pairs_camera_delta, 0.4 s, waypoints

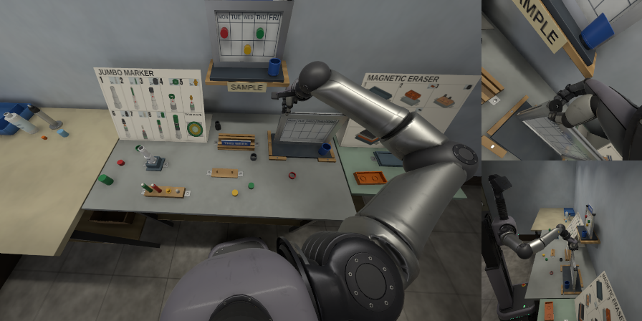R 166 -186 584, 0 53 85, 4 -85 53, 19, tips 12 23 105, 20 54 106, 5 53 105, -8 35 48. Base. Head -12 59. Camera 1412, 0 -52 -86

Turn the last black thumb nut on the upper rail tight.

position x=-3 y=-1 z=-1 rotation rx=+0.7 ry=+19.1 rz=+31.4 grip=+4 thumb thumb_x=+0 thumb_y=-2 thumb_z=+0 index index_x=+0 index_y=+2 index_z=+0 middle middle_x=+0 middle_y=+2 middle_z=+0 ring ring_x=+0 ring_y=+0 ring_z=+0 | base forward=+0 left=+0 turn_left=+0.0
